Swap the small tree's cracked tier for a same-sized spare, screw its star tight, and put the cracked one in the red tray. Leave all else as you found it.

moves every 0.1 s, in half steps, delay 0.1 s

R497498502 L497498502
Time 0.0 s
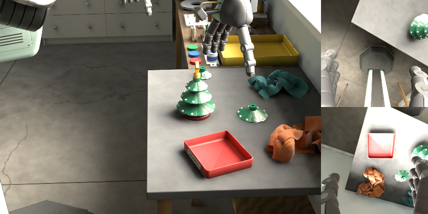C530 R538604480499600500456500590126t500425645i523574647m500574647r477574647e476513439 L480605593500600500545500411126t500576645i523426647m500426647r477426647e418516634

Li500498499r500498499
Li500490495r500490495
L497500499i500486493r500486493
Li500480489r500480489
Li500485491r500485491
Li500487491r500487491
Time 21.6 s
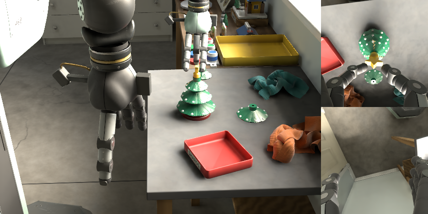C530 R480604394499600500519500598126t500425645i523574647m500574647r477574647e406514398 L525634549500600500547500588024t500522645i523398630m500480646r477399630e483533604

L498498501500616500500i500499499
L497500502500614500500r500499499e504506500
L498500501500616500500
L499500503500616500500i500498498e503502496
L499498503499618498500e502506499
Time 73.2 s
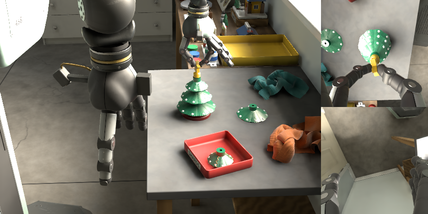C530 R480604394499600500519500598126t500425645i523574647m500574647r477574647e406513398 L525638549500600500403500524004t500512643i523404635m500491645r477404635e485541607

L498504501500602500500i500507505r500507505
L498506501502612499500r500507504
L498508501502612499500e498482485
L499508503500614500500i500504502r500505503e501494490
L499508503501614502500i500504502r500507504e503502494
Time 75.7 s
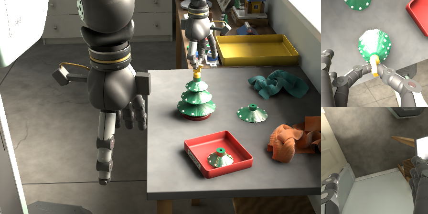C530 R480604394499600500519500598126t500425645i523574647m500574647r477574647e406513398 L525638549500600500436501423004t500512643i523421645m500490645r477421645e484536604

L498508501500568500500
L498508501500524500500
hold
hold
L498504501498500501500t500487494m500521490
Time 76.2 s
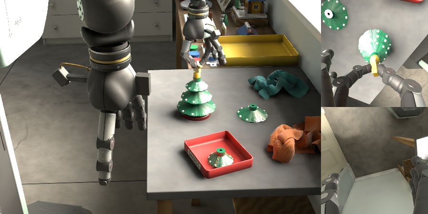C530 R480604394499600500519500598126t500425645i523574647m500574647r477574647e406514398 L525638549501600500411501455004t500512643i523421645m500490645r477421645e484534603

L498498501499498503500t500499500m500501500
L498496501499484503500t500501500m500500501
L498496501498464501500m500500499
L497488504500430500500t500500499m500500499
L497482504500400500500t500501499m500500499
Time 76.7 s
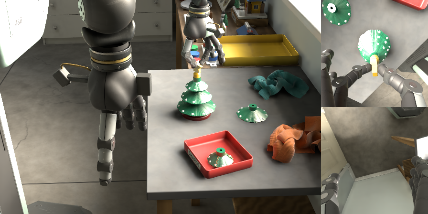C530 R480604394499600500519500598126t500425645i523574647m500574647r477574647e406513398 L525637549500600500434500425009t500514644i523421645m500488645r477421645e484535605

L498480501500386500500t500505500i500498499m500495500r500498499
L498482501501384502500t500508501i500488493m500492501r500488493e504512503
L498490501501382502500i500486492m500492501r500483490e505514502
L498496501500382500500t500504501i500487492m500495501r500484489e505516504
L497500504500384500500i500488491r500489492e502502499
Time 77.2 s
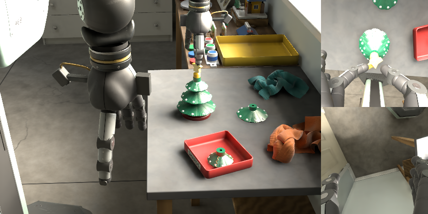C530 R480604394499600500519500598126t500425645i523574647m500574647r477574647e406513398 L525634549500600500526500403023t500521644i523408638m500480646r477405635e485539607

L497500504501382502500i500490492r500496496
L498498501501384502500r500493494e503502494
L498500501500382500500r500495496e502500495
L498496501500384500500
L497498504500382500500i500499499e502500495
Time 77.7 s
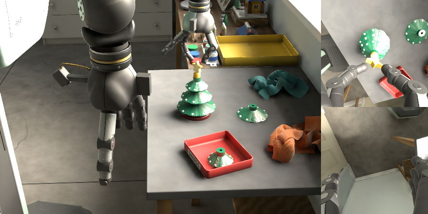C530 R480604394499600500519500598126t500425645i523574647m500574647r477574647e406513398 L525634549500600500599500490024t500522645i523398630m500480646r477398629e485540608

L499500503501384502500e501496493
L498498501501384502500e502496492
L498500501500384500500e503500496
L498500501500384500500
L497500502500384500500e501500497
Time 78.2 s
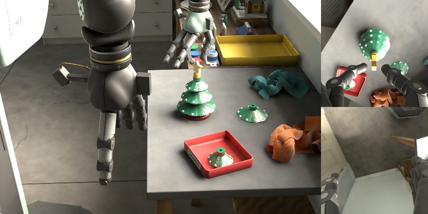C530 R480604394499600500519500598126t500425645i523574647m500574647r477574647e406513398 L525634549500600500564500577024t500522645i523398629m500480646r477398629e485539607

L497498504501384502500
L498496501500384500500e502500495
L498500501500382500500e500498496
L498498501500382500500
L497498504499384503500e503502496
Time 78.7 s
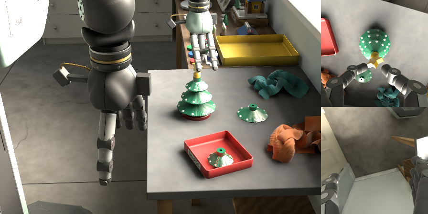C530 R480604394499600500519500598126t500425645i523574647m500574647r477574647e406514398 L525634549500600500461500592024t500522645i523398629m500480646r477398629e485539607

L497500504498384501500e501498497
L498498501500382500500
L497508502501384502500
L498514501500390500500e509526500
L498518501500424500500e506518499
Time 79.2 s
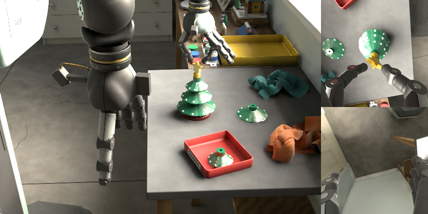C530 R480604394499600500519500598126t500425645i523574647m500574647r477574647e406514398 L525636549499600500401499510024t500522645i523398629m500480646r477398629e486543608

L498516501500462500500
L498508501500486500500
L498502501
hold
hold
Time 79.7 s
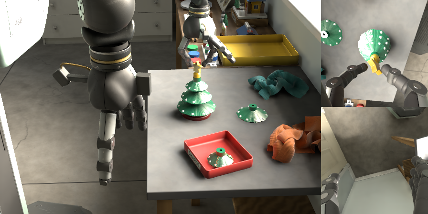C530 R480604394499600500519500598126t500425645i523574647m500574647r477574647e406514398 L525638549500600500400500492024t500522645i523398629m500480646r477398629e486545608

Lt500499500m500501500
L498496501t500496500m500504500
hold
L498498501t500496500m500504500
Lt500496500m500504500
Lt500498500m500504500
Lt500501500m500504500
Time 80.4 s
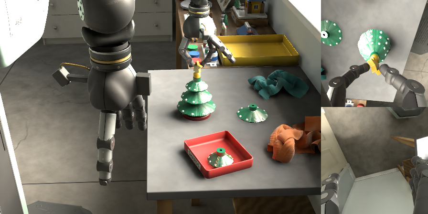C530 R480604394499600500519500598126t500425645i523574647m500574647r477574647e406514398 L525638549500600500400500492015t500518645i523398629m500485646r477398629e486544608

L498500501499504498500t500496499m500505498
L498502501499524498500t500488496i500505504m500516493r500503503
L497504502500548500500t500482492i500506505m500524488r500506505
L497504502502578499500i500506505r500506505e500486488
L497504502502604499500t500488495i500506505m500517492r500506505
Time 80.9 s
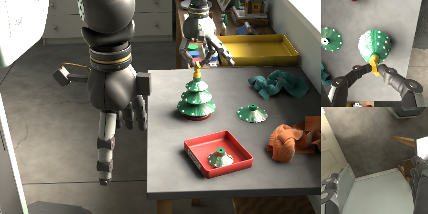C530 R480604394499600500519500598126t500425645i523574647m500574647r477574647e406513398 L525638549500600500402500517006t500514644i523402633m500490645r477401633e486543608

L497506502500616500500t500488495i500506505m500518492r500506505
L499506503500616500500t500485494i500507505m500523489r500506505e499486489
L499506503500616500500t500482492i500507504m500526486r500506504
L497506504500616500500t500479490i500505503m500530483e497480486
L499506503500618500500t500477488i500506504m500533480
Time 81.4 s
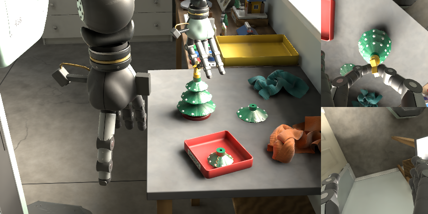C530 R480604394499600500519500598126t500425645i523574647m500574647r477574647e406514398 L525639549500600500468500595005t500513643i523412640m500490644r477412640e485538605

L499506503500616500500t500475486i500507504m500536476e502498495
L499506503500618500500i500505502
L499506503500616500500i500501501e503506498
L499506503500618500500i500502501
L499506503500616500500e504510500
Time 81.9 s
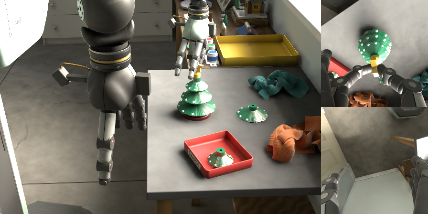C530 R480604394499600500519500598126t500425645i523574647m500574647r477574647e406514398 L524639549500600500577500564004t500512643i523417644m500490644r477415643e484536604

L499506503501616497500i500499499
L499506503499616498500i500500499e503506498
L499506503500618500500e503504496
L499506503500616500500i500503501e503504496
L499506503501616497500e503508498
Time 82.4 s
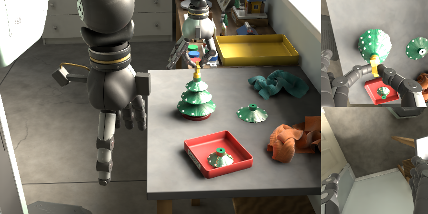C530 R480604394499600500519500598126t500425645i523574647m500574647r477574647e406514398 L524639549500600500592500461004t500512643i523420644m500490644r477415643e484536605

L499506503499616498500
L499506503500616500500e503508498
L498506501500618500500
L498506501500618500500e504510500
L498506501499616498500
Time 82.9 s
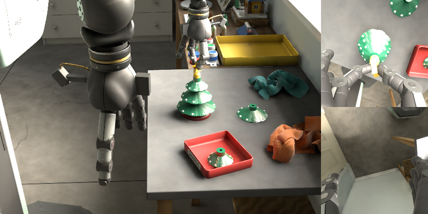C530 R480604394499600500519500598126t500425645i523574647m500574647r477574647e406513398 L525639549500600500519500402004t500512643i523421644m500490644r477415643e485537605

L498506501499618498500e503506498
L498506501500618500500
L498506501500618500500
L498506501500608500500
L498506501500568500500
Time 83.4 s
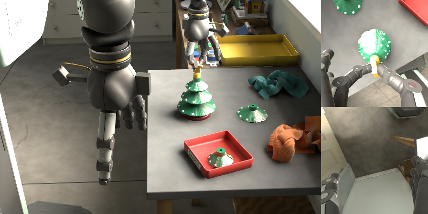C530 R480604394499600500519500598126t500425645i523574647m500574647r477574647e406513398 L525639549500600500417500445004t500512643i523421644m500490644r477415643e484534603

hold
hold
hold
L499502503t500487494m500520490r500498499
L499498503498496501500t500499500m500501500r500499500
L498496501498484501500t500501500m500500501
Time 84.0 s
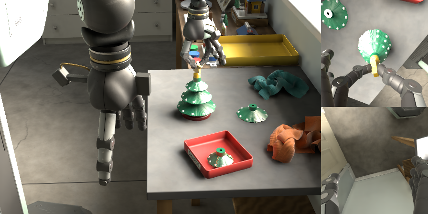C530 R480604394499600500519500598126t500425645i523574647m500574647r477574647e406513398 L525639549500600500411500454006t500513643i523421644m500490645r477415643e484533603

L498494501498464501500m500499500
L497486504501434502500t500500499r500501500
L497478504501406502500t500501499i500498499m500499499r500500501
L498478501500394500500t500503500i500497499m500497500
L499482503500394500500t500503500m500497500r500499500
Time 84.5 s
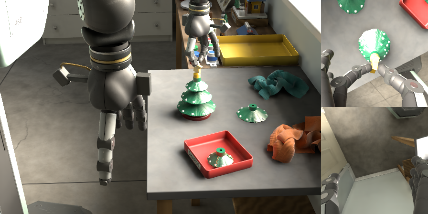C530 R480604394499600500519500598126t500425645i523574647m500574647r477574647e406513398 L525635549500600500468500405012t500516643i523419644m500487645r477416643e484536606

L499488503500392500500t500502500i500497499r500497498
L498496501501394502500t500502501i500489493m500497501r500489493
L498500501501394502500t500502501i500487492m500497501r500492494e504512500
L498500501500394500500t500503501i500487491m500497501r500489492e500496496
L497498502500392500500i500489492m500497501r500491493
